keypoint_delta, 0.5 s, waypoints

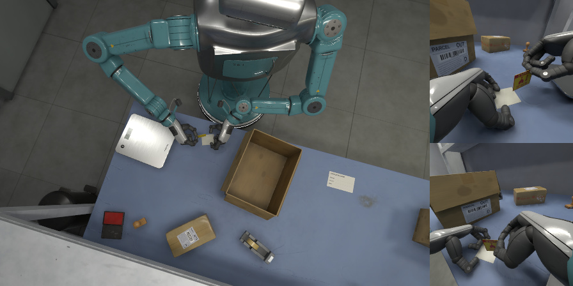R -82 1070 261, 72 69 5, 8 -1 -100, 0, tips 18 39 105, 19 51 108, 7 45 63. L -32 1130 269, -71 70 -5, -6 1 100, 24, tips 16 -20 106, 16 -74 107, 6 -44 74. Camera 1128, -1 98 21, 100 1 0

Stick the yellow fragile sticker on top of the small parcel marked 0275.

R489471468502499478497499478t500503499i501496497m500500500 L500496499500500506501500497t499501501i499498502m500500500
